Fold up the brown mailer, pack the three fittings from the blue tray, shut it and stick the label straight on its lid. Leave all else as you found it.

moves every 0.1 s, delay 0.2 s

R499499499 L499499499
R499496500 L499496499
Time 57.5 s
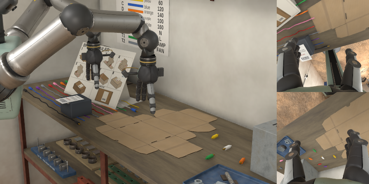C517 R504632645500600500480500598126t500425645i523574647m500574647r477574647e447547596 L448636736501600500519500402126t500576645i523426647m500426647r477426647e391545784

R499489500e501492503 L499489500e502491499
R498482500e501483502 L499482500e502482499
R498478499e501479502 L498478499e502478499
R498479499e502481502 L498479499e503480499
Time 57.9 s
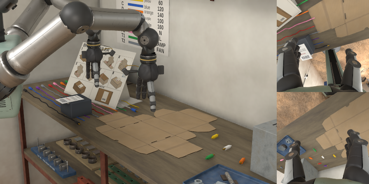C517 R504627646500600500480500598126t500425645i523574647m500574647r477574647e447543596 L448631736501600500519500402126t500576645i523426647m500426647r477426647e391541784

R499484499e503485502 L499484499e503484500
hold
hold
R499499500 L499499500
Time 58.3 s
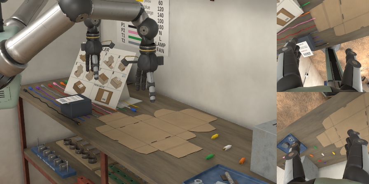C517 R504621645500600500480500598126t500425645i523574647m500574647r477574647e447536596 L448625736501600500519500402126t500576645i523426647m500426647r477426647e391535784

hold
hold
hold
hold
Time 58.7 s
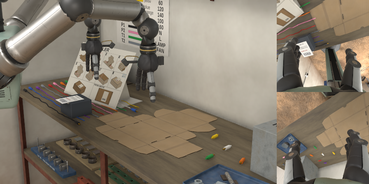C517 R504621645500600500480500598126t500425645i523574647m500574647r477574647e447536596 L448625736501600500519500402126t500576645i523426647m500426647r477426647e391535784

L500499499500498500500
L500499498500495500500
L500499497500493499500
L499499497501491499500
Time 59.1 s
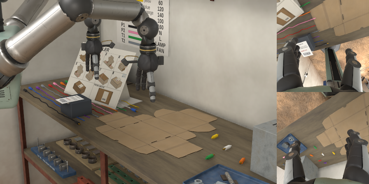C517 R504621645500600500480500598126t500425645i523574647m500574647r477574647e447536596 L448625736500600500523500403126t500576645i523426647m500426647r477426647e391535784

L499499497501489500500
R499499499 L500499496500487500500e505498496
L501500495500485499500e504498496
L501499494500483499500e505499496
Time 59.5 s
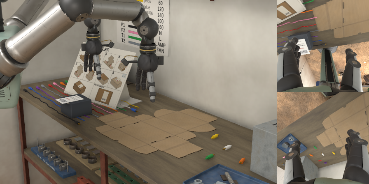C517 R504621645500600500480500598126t500425645i523574647m500574647r477574647e447536596 L448625735501600501536500407126t500576645i523426647m500426647r477426647e392535783

L500499494500481499500e505499496
L501499494500479499500e506499495
L501499493500478499500e506499495
L501499492500476499500e506499495
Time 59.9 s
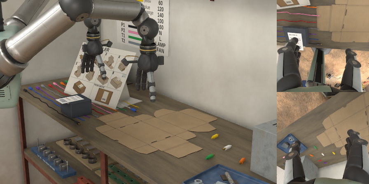C517 R504621645500600500480500598126t500425645i523574647m500574647r477574647e447536596 L449625732502600501563499422126t500576645i523426647m500426647r477426647e393534782

L501499491500474499500e507499495
L501499491500473498500e507500494
L501499491500472498500e506499494
L500500491500471498500e507499494
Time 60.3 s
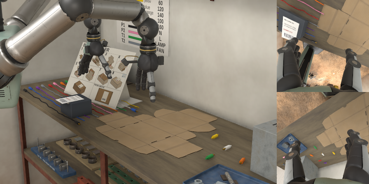C517 R504621645500600500480500598126t500425645i523574647m500574647r477574647e447536596 L450625729504600502587498451126t500576645i523426647m500426647r477426647e395533780

L500499491499471498500e507500494
L501499490499470498500e507500494
L501500490499469498500e508500493
L501500489499469498500e508500494
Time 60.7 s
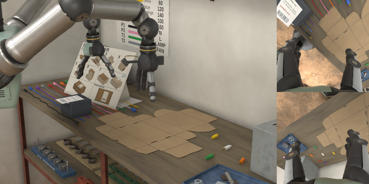C517 R504621645500600500480500598126t500425645i523574647m500574647r477574647e447536596 L450625725505600503600495494126t500576645i523426647m500426647r477426647e398533777

L500499489498469498500e507500494
L500499490498469498500e506499494
L500500490498469498500e507500494
L499500489498470498500e507500494
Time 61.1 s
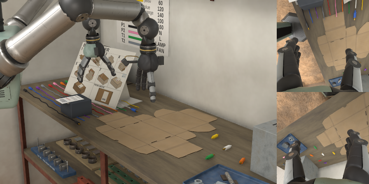C517 R504621645500600500480500598126t500425645i523574647m500574647r477574647e447536596 L451625720507600503591493540126t500576645i523426647m500426647r477426647e400532775

L499500489498470498500e507500494
L500500490498471498500e507500494
L500500491498472498500e506501495
L499500491497473498500e505501495
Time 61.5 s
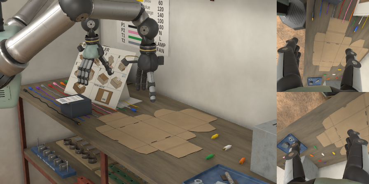C517 R504621645500600500480500598126t500425645i523574647m500574647r477574647e447536596 L451625716508600503565492576126t500576645i523426647m500426647r477426647e402532772

L499500491497475499500e505500495
L499500491498476499500e506500494
L499500492498477499500e506501495
L498500492498479499500e505501496
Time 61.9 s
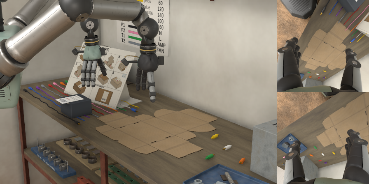C517 R504621645500600500480500598126t500425645i523574647m500574647r477574647e447536596 L451626712509600503531495595126t500576645i523426647m500426647r477426647e404532770

L498500493498481499500e504501496
L498500494498483499500e504501497
L499500494498485499500e504501497
L499500495499487499500
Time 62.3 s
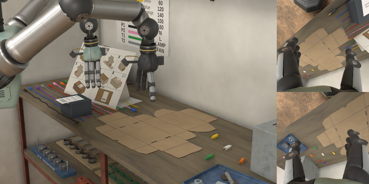C517 R504621645500600500480500598126t500425645i523574647m500574647r477574647e447536596 L451626709509600503504497600126t500576645i523426647m500426647r477426647e405532769

L499500496499489499500
L499499497499492499500
L498499498499494499500
L498499498499496500500
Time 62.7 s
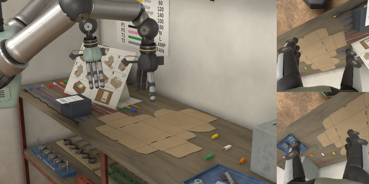C517 R504621645500600500480500598126t500425645i523574647m500574647r477574647e447536596 L451626707510599502485499599126t500576645i523426647m500426647r477426647e407532767

L499499499500498500500
hold
hold
hold
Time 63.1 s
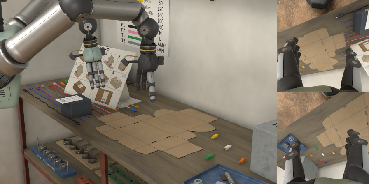C517 R504621645500600500480500598126t500425645i523574647m500574647r477574647e447536596 L451626707510599502480500598126t500576645i523426647m500426647r477426647e407532767

hold
L498499500
L497499500
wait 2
R485495495506503497500t500501500i500499500m500499500r500499500
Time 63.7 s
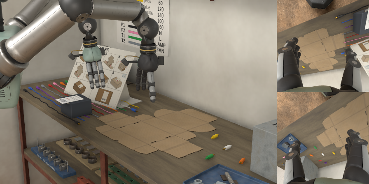C517 R504621645500600500480500598126t500425645i523574647m500574647r477574647e447536596 L451626707510599502481500598126t500576645i523426647m500426647r477426647e407532767

R472490491513505494500t500504500i500496500m500496500r500496500
R466487487516506492500t500507500i500492500m500492500r500492500
R467487488515506493500t500510500i500490500m500490500r500490500
R479492494509504496500t500510500i500490500m500490500r500490500
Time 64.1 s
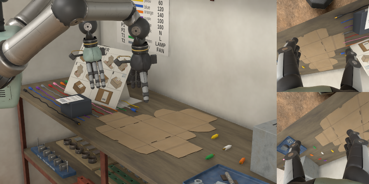C517 R495618643508599514485487598122t500429645i523569647m500569647r477569647e441538574 L451626707510599502481500598126t500576645i523426647m500426647r477426647e407532768

Rt500509499i500490499m500490499r500490499
Rt500507499i500496499m500496499r500496499
Rt500506500i500496500m500496500r500496500
Rt500499500
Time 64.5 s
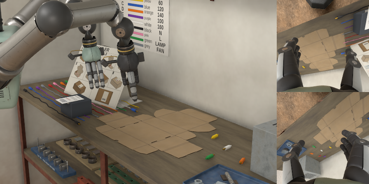C517 R490616641512597522488479597099t500440645i523557646m500557646r477557646e437541565 L451626707510599502481500598126t500576645i523426647m500426647r477426647e407532767

Rt500510502i500490501m500490501r500490501
R497498498t500499500i500498500m500498500r500498500
R497498498t500502500
Rt500499499i500504500m500504500r500504500
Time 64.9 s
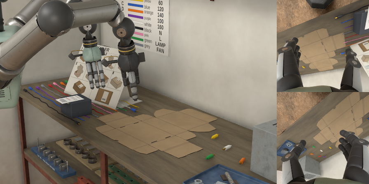C517 R490616641512597522488480597089t500444646i523551647m500551647r477551647e437541565 L451626706510599502481500598126t500576645i523426647m500426647r477426647e407532767

R498499500t500501499i500502500m500502500r500502500
hold
hold
hold
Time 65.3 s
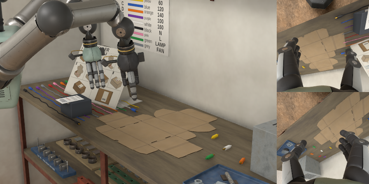C517 R490615641512597522488480597092t500444645i523554647m500554647r477554647e436541564 L451626707510599502481500598126t500576645i523426647m500426647r477426647e407532767

B501496504
B505487515
B509474528
B514463540
B518454550
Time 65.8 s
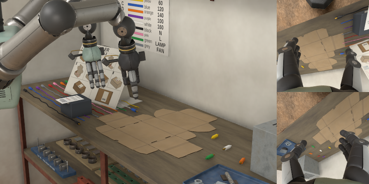C517 R493615643511597522484480597092t500444645i523554647m500554647r477554647e444541563 L451626707510599502476500597126t500576645i523426647m500426647r477426647e405532765

B521447558
B522442563
B523441565
B523443564
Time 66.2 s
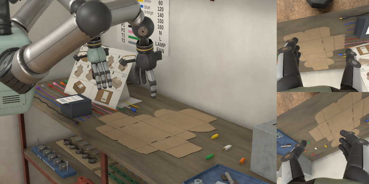C517 R509616646507597524468480592092t500444645i523554647m500554647r477554647e473541561 L457626703509599504460500592126t500576645i523426647m500426647r477426647e401532753

B522446560
B519451554
B515459545
B511470534
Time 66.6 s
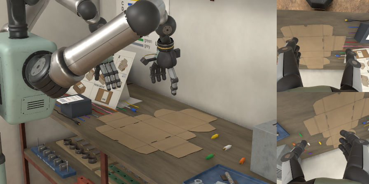C517 R524616654502597525452479585092t500444645i523554647m500554647r477554647e504541564 L463626700508599506444500583126t500576645i523426647m500426647r477426647e399532740

B507481521
hold
hold
hold
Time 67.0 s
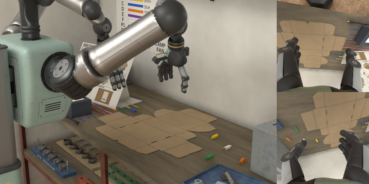C517 R530616658501597525446479581092t500444645i523554647m500554647r477554647e515541567 L465626700508599507439500579126t500576645i523426647m500426647r477426647e398532735

hold
hold
hold
hold
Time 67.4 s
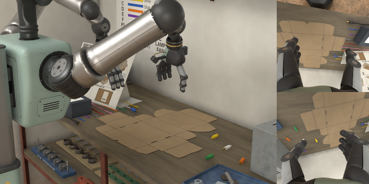C517 R529615659501597525446480582092t500444645i523554647m500554647r477554647e515541566 L465626700508599507439500579126t500576645i523426647m500426647r477426647e398532735

hold
hold
hold
R515510512505501503500t500503500i500499500m500499500r500499500 L519513513502500497500
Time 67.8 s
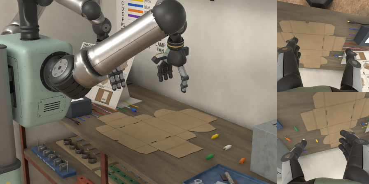C517 R529615659501597525446480582092t500444645i523554647m500554647r477554647e516541566 L465626700508599507439500579126t500576645i523426647m500426647r477426647e398532735

R531522523510501507500t500506500i500496500m500496500r500496500 L540527526503500494500
R540528528512502509500t500510500i500492500m500492500r500492500 L549534531504499493500e529521503
R540527529512502509500t500510500i500490500m500490500r500490500 L550534532504499492500e528521501
R537525528513502508500t500508500i500489500m500489500r500489500 L547532530505500491500e527523501
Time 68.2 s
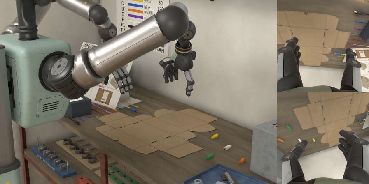C517 R540623667493593536450466579084t500449645i523551647m500551647r477551647e521549569 L479635709514598510438501579126t500576645i523426647m500426647r477426647e407538736

R534524527513502508500t500506500i500489500m500489500r500489500 L545531530505500490500e527526501
R535524527513502508500t500505500i500490500m500490500r500490500 L545531530505500491500e527528501
R536526529513501508500t500505500i500495500m500495500r500495500 L547532532504500491500e528530499
R535527528512502507500i500496500m500496500r500496500 L548533532504499491500e527532497
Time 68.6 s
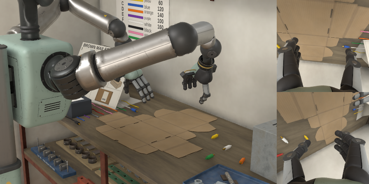C517 R556634679483584552457446573063t500457645i523538647m500538647r477538647e527562576 L500649722526595516438503578126t500576645i523426647m500426647r477426647e419548736

R532528527511502507500t500504500 L547533531505499491500
R526529526509501505500t500505500 L543530528505500492500e523544500
R520531524507501503500t500505499i500497499m500497499r500497499 L538528525504500492500e518549503
R513532522505501502500t500501500i500500499m500500499r500500499 L530526522503500493500e516542499
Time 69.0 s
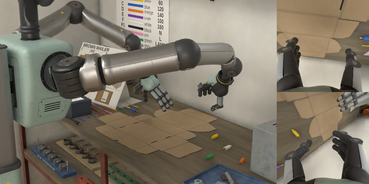C517 R571646691475573564465432564056t500461645i523535647m500535647r477535647e530576590 L522663734536591522438506578126t500576645i523426647m500426647r477426647e430563734

R508533519t500501500 L523523517502500495500
R505531516i500501500m500501500r500501500 L516519511
R504528513t500501500 L509516507501500498500e508523496
R502522509 L505514504e505522498
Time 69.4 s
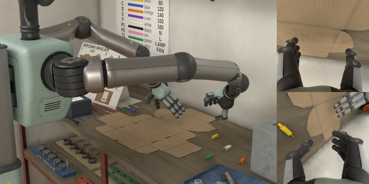C517 R576661700474569567467428561053t500463645i523534646m500534646r477534646e528590605 L533674742542588524438508578126t500576645i523426647m500426647r477426647e435577733

R499518506 L503513504e503519498
R498513503 L501508502
R498512502 L499507501
R498512502 Lt500498501i500502501
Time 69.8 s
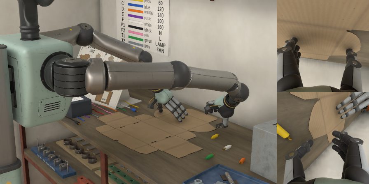C517 R577669702474569567467428561053t500463645i523534646m500534646r477534646e525598613 L535677743543587525438508578126t500577644i523424646m500426647r477426647e436583732

R497511501 Li500503501
R498505501
Lt500497501
Li500504502
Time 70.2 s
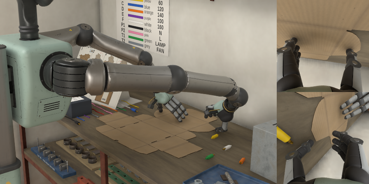C517 R577673703475569567467428561051t500466645i523534646m500534646r477534646e523601615 L535677743543587525438508578126t500577644i523424646m500426647r477426647e436583732

Lt500496502
R497501501t500497500
R494501506t500496500 Lt500496502i500505502
R490502512500499500500t500496501 Lt500495502
R489502513
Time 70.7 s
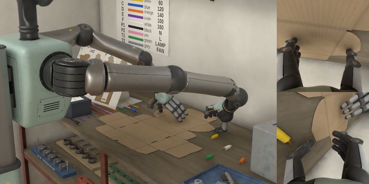C517 R576673704475569567467428561050t500466644i523534646m500534646r477534646e523601616 L535677743543587525438508578126t500577644i523424646m500426647r477426647e436583732

R490503510t500495501 Li500506502
R490503509
R490505509501499501500t500496501 Lt500494502i500506503
R489505509 Li500506503
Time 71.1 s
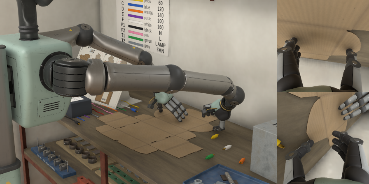C517 R575673707475570567466429562053t500463644i523534646m500534646r477534646e522601618 L536677743543587525438508578126t500578644i523425646m500426647r477426647e436583732

Rt500498502 Lt500493503i500506503
R490506508t500499502 Li500507502
Rt500501502 Lt500492503
R490506507 Lt500492503i500507502
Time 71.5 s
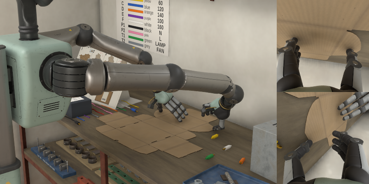C517 R574672708476571566465430562055t500461645i523534646m500534646r477534646e522600619 L535677743543587525438508578126t500577644i523425647m500426647r477426647e436583733

R490506507t500502501
R490505507
R490504507501499502500t500503501 Lt500491504i500507503
R489502507501499501500t500504501
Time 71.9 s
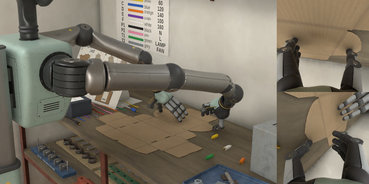C517 R574672708476571566465430562056t500461645i523534646m500534646r477534646e522600619 L535677744543587525438508578126t500577644i523426646m500426647r477426647e436583733

R489501507500499501500 L499508499
R490500507t500507500
R490500507500500502500 Lt500491503
R490499507499500501500t500510499 Lt500490503
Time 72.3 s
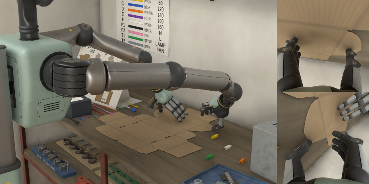C517 R574672709476573564464432564058t500458646i523534646m500534646r477534646e522598619 L535677744543587525438508578126t500577645i523426646m500426647r477426647e436583733

R490498506499500501500t500512499
R490496507499500501500t500513498 Li500508503
R490495507499500501500t500515498 Lt500490504
R490495507498500500500t500516498 Lt500490504
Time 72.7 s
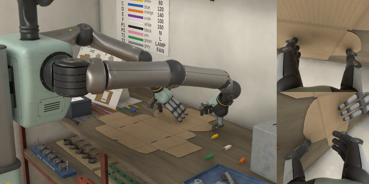C517 R573671709478575562463435566059t500457646i523534646m500534646r477534646e522596619 L535677744543587525438508578126t500576644i523425646m500426647r477426647e436583733

R489496507497500500500t500517498
R489496508497499500500t500518498 Lt500490504
R489495509497499500500
R488495510496500500500t500519497
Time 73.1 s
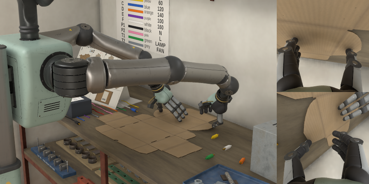C517 R573669710480579558462439570057t500459645i523534646m500534646r477534646e521593621 L535677744543587525438508578126t500576645i523426647m500426647r477426647e436583733

R487495511495500499500t500519497
R486495511494500499500t500519497
R486494513493500498500t500519497 Li500506502
R485495514492501497500
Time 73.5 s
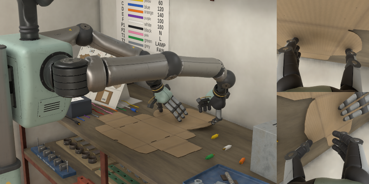C517 R572667711484585551460448575054t500462645i523534646m500534646r477534646e519590626 L535677744543587525438508578126t500575645i523428647m500426647r477426647e436583733

R483496516492501496500
R482498516493501493500 Li500504501
R480499516494501490500
R480502517494501488500 Li500503501
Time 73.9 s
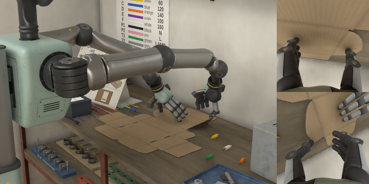C517 R570663715494592539457463582051t500465644i523534646m500534646r477534646e514585634 L535677744543587525438509578126t500575645i523428647m500426647r477426647e436583733

R481504517494501489500
R485507513496501494500t500511498e490504514 Lt500492503i500502501
Rt500508499e496508507
Rt500503501 Li500502501
